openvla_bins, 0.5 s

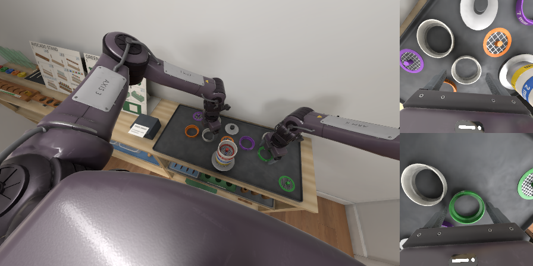R 347 105 697, 0 54 84, 16 83 -53, 95. L 55 -10 730, 0 54 84, 42 77 -49, 95. Base. Camera 672, 0 -53 -85

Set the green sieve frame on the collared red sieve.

127 127 126 128 128 128 166 128 128 128 128 128 128 220 128 128 128
